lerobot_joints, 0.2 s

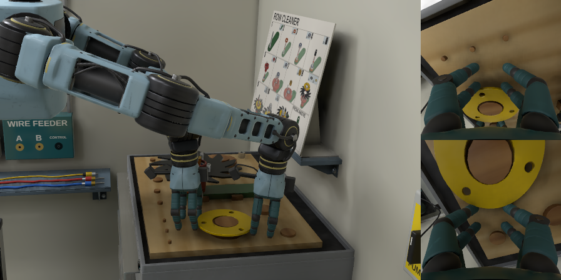R joints 73 28 -94 61 86 -75 -38, 553 -192 38, -8 3 -100, 32 95 0, 37, tips 18 -26 131, 19 27 131, -19 26 131, -19 -26 131. L joints 67 -11 -98 70 65 -78 -24, 394 -141 39, 8 -3 -100, 31 95 0, 36, tips 19 26 131, 19 -26 131, -19 -26 131, -19 26 131. Torso joints 900. Base. Camera 217 -1198 563, 19 93 -30, 98 -19 4
{"right_j1.pos": 73.4, "right_j2.pos": 28.0, "right_j3.pos": -94.0, "right_j4.pos": 61.3, "right_j5.pos": 86.4, "right_j6.pos": -75.5, "right_j7.pos": -37.8, "right_grip.pos": 33, "right_thumb_x.pos": 18.4, "right_thumb_y.pos": -26.4, "right_thumb_z.pos": 130.7, "right_index_x.pos": 18.6, "right_index_y.pos": 26.7, "right_index_z.pos": 131.0, "right_middle_x.pos": -18.6, "right_middle_y.pos": 25.8, "right_middle_z.pos": 131.1, "right_ring_x.pos": -18.6, "right_ring_y.pos": -25.9, "right_ring_z.pos": 130.6, "left_j1.pos": 67.5, "left_j2.pos": -10.5, "left_j3.pos": -97.7, "left_j4.pos": 69.8, "left_j5.pos": 65.3, "left_j6.pos": -77.6, "left_j7.pos": -23.6, "left_grip.pos": 32, "left_thumb_x.pos": 18.9, "left_thumb_y.pos": 26.2, "left_thumb_z.pos": 131.4, "left_index_x.pos": 18.6, "left_index_y.pos": -26.2, "left_index_z.pos": 131.1, "left_middle_x.pos": -18.6, "left_middle_y.pos": -26.1, "left_middle_z.pos": 131.2, "left_ring_x.pos": -18.6, "left_ring_y.pos": 25.9, "left_ring_z.pos": 131.0, "t1.pos": 900.3, "forward.pos": 0.0, "left.pos": 0.0, "turn_left.pos": 0.0}

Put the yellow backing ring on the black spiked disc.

{"right_j1.pos": 73.3, "right_j2.pos": 29.0, "right_j3.pos": -94.1, "right_j4.pos": 63.4, "right_j5.pos": 86.2, "right_j6.pos": -75.5, "right_j7.pos": -36.7, "right_grip.pos": 32, "right_thumb_x.pos": 18.5, "right_thumb_y.pos": -26.4, "right_thumb_z.pos": 130.6, "right_index_x.pos": 18.6, "right_index_y.pos": 26.4, "right_index_z.pos": 131.0, "right_middle_x.pos": -18.6, "right_middle_y.pos": 25.9, "right_middle_z.pos": 131.1, "right_ring_x.pos": -18.6, "right_ring_y.pos": -25.9, "right_ring_z.pos": 130.6, "left_j1.pos": 67.5, "left_j2.pos": -11.2, "left_j3.pos": -97.4, "left_j4.pos": 68.1, "left_j5.pos": 65.4, "left_j6.pos": -77.3, "left_j7.pos": -24.6, "left_grip.pos": 32, "left_thumb_x.pos": 18.9, "left_thumb_y.pos": 26.3, "left_thumb_z.pos": 131.0, "left_index_x.pos": 18.6, "left_index_y.pos": -26.3, "left_index_z.pos": 131.0, "left_middle_x.pos": -18.6, "left_middle_y.pos": -25.7, "left_middle_z.pos": 131.1, "left_ring_x.pos": -18.6, "left_ring_y.pos": 25.7, "left_ring_z.pos": 131.0, "t1.pos": 900.3, "forward.pos": 0.0, "left.pos": 0.0, "turn_left.pos": 0.0}
